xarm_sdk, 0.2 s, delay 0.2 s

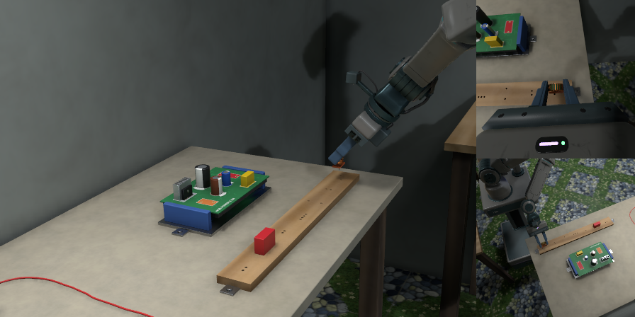R 496 161 67, 64 7 -77, 11 -99 0, 29. Camera -1 1240 490, 54 -77 -34, -83 -56 -4
arm.set_servo_cartesian([496.3, 161.1, 66.9, -179.8, -39.9, 6.3])
arm.set_gripper_position(226)

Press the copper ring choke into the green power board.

arm.set_servo_cartesian([519.7, 209.9, 113.9, -179.8, -39.8, 22.0])
arm.set_gripper_position(0)
